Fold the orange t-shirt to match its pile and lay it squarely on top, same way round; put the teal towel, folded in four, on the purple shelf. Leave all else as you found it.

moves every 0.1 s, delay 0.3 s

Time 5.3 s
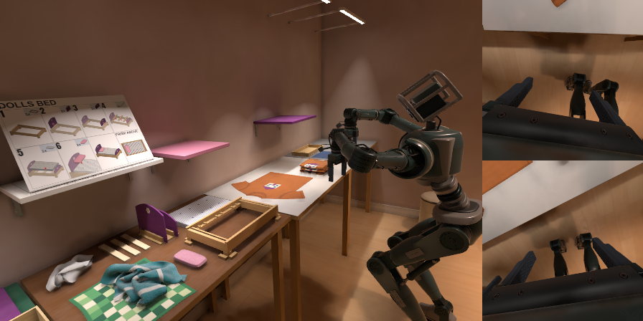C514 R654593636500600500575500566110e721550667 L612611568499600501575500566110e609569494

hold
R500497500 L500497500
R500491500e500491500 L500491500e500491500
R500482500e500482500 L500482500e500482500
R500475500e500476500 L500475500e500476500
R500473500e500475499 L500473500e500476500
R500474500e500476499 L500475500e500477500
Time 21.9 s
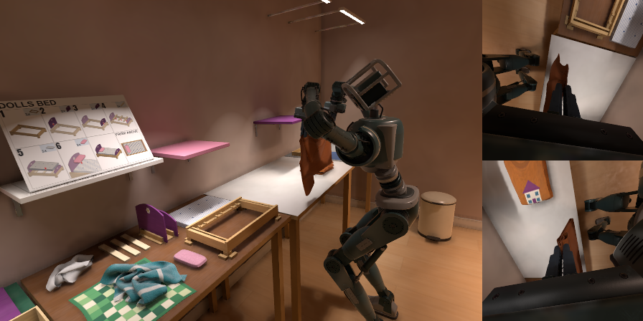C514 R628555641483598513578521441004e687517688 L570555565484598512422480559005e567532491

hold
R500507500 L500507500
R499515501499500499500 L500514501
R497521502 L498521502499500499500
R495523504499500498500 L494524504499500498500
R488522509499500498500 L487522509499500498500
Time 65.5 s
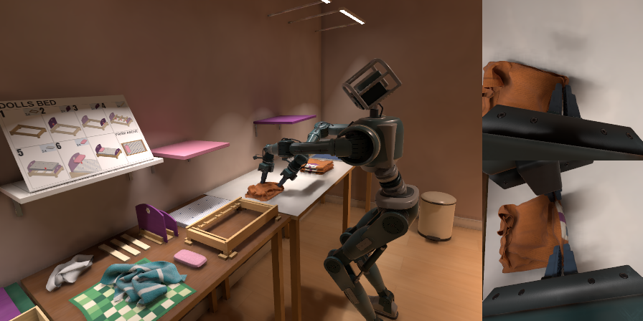C514 R546634625446579529560512579006e620563662 L523635644473596506560512579005e550569569

R501466498502500498500 L502466498503500498500
R503466497502500498500 L502466498503500498500e498482491
R503466497503500498500 L503466497503500498500
R504465497 L504466497502500498500
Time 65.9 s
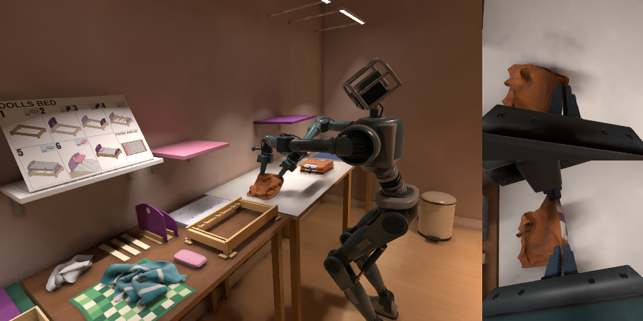C514 R546619623449580532560507579006e620553661 L523619643476597509560507580005e548562564

R504465497502500499500 L505466497502500498500
R505467498503500498500 L505467497502500498500
R505468497503500498500 L506468497503500498500
R508467498503500498500 L508468498503500498500
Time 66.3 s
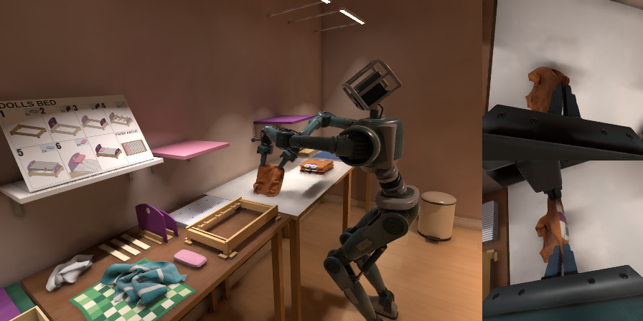C514 R548604622451580534560503580006e622545660 L524604642479597513560503580005e547555561

R511467501503500498500 L511468500503500498500e502484496
R514468504503500497500 L515468504503500497500e504482499
R516469505503500497500 L517469506503500497500e504486502
R517471507503500498500 L517470508503500498500e505488505
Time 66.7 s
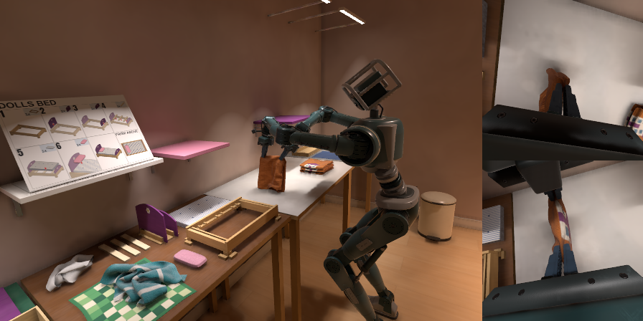C514 R551592621453580537560498580006e623539659 L527592641482597516560498580005e547551559

R518473509504500498500 L517473509503500498500
R518476513503501498500 L518475512503500498500
R518477515503501498500 L519478515503500498500
R520479519503500498500 L520479519503500498500
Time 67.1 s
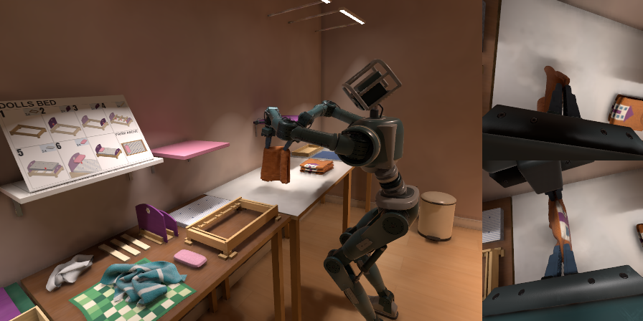C514 R559578624455580541560492580006e629530661 L535578644485597521560492579005e550543560

R521482520502500498500 L520482521502500498500
R518487519502500498500 L518486519502500499500
R513491514 L513491514
R507495507 L507496507501500499500
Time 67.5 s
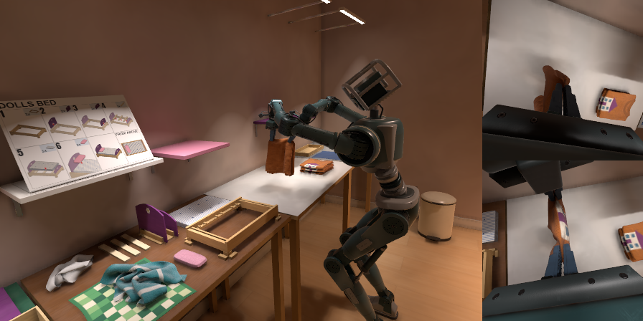C514 R566570630457579544560488579006e634526665 L542570650488596524560488579005e552541564

hold
hold
hold
hold
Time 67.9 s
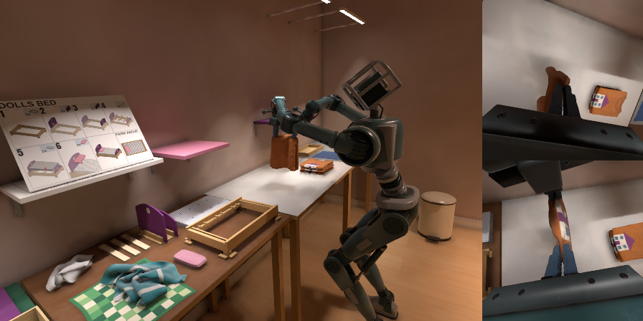C514 R571567635458579545560487579006e640524670 L547567655489596525560486579005e556539570

hold
hold
hold
hold
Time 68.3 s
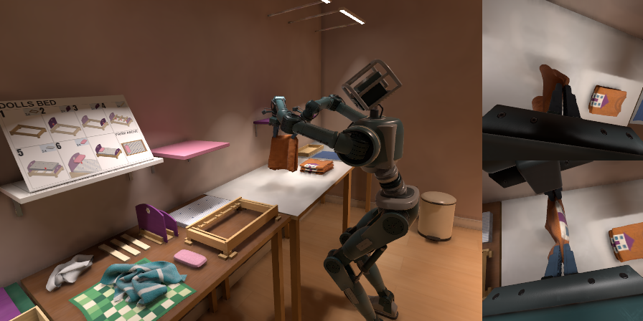C514 R570567635458579545560487579006e640524670 L547567655489596525560486579005e556539570

hold
hold
hold
hold
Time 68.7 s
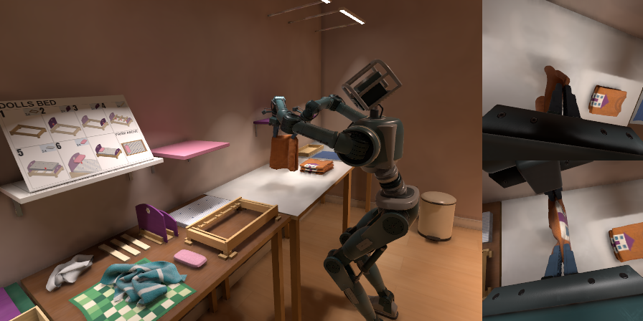C514 R570567635458579545560487579006e639524670 L547567655489596525560486579005e556539570

hold
hold
hold
hold
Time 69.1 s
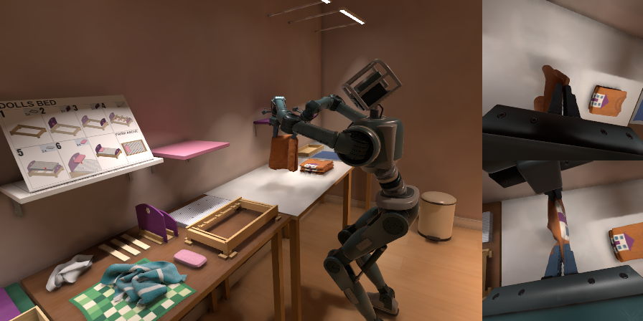C514 R570567635458579545560487579006e639524670 L547567655489596525560486579005e556539570

B498498500
B495492500
B491484500
B487477500
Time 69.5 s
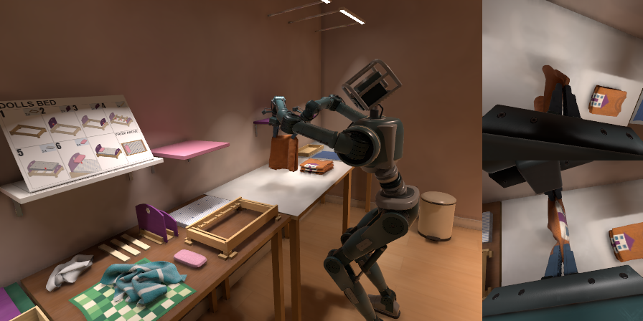C514 R571567635458579545560487579006e640524670 L547567655489596525560486579005e556539570

B484471500
B482468501
R500500500 B481466501
B481467500
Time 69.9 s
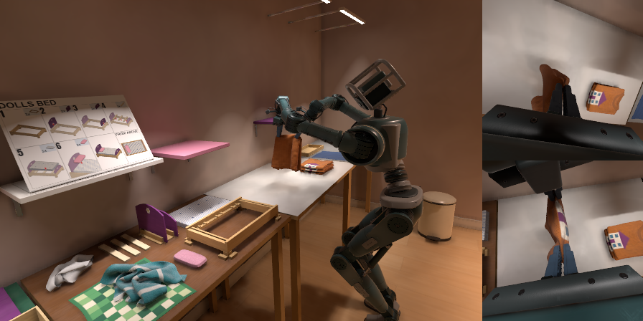C514 R580567639458579545560486579006e649524673 L556567658489596525560486579005e565539573

B483470500
B485475500
L499500500 B489481501
B493488500
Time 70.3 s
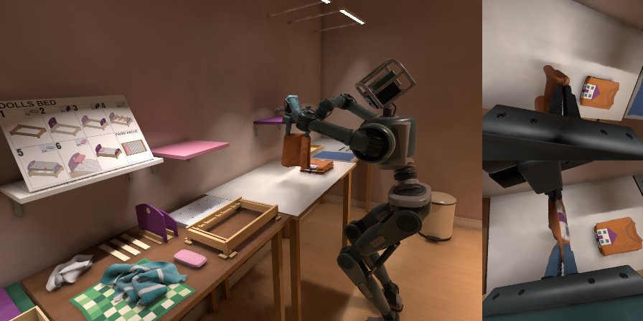C514 R594567645458579545560487579006e663524680 L571567665489596525560486579005e580539580

L499500500
B500497500
B501494500
B500487500
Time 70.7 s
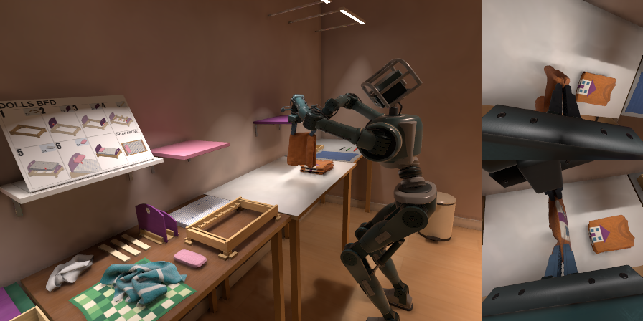C514 R600567647458579545560487579006e669524682 L577567667489596525560486579005e585539582

B500482500
B500477500
B500474500
B500470500
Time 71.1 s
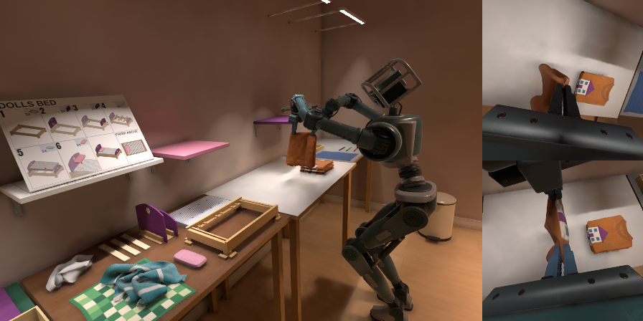C514 R603567651458579545560486579006e672524686 L579567671489596525560486579005e588539586

B500467500
B500464500
B500463500
B500462499
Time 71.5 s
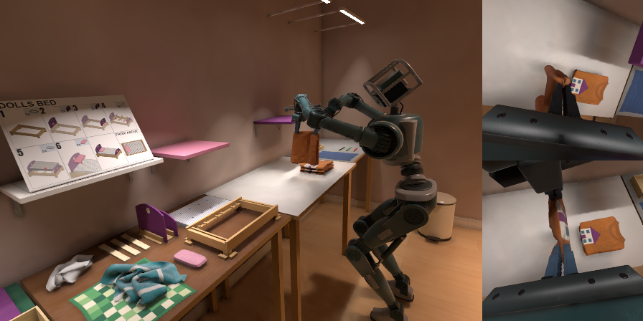C514 R609567659458579545560486579006e677524693 L585567679489596525560486579005e593539593

B500462499
B500461500
B500462500
B500463500
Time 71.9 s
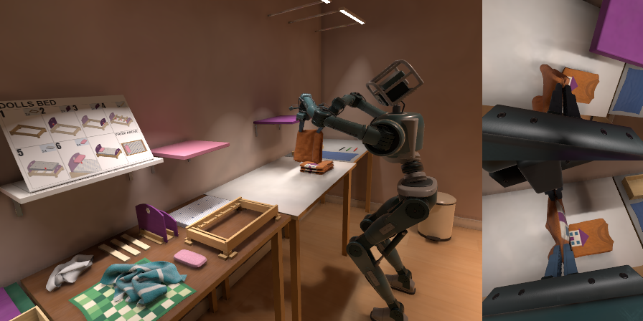C514 R619567673458579545560487579006e689524708 L596567693489596525560486579005e605539608

B500465500
B500468500
B500471500
B500475500
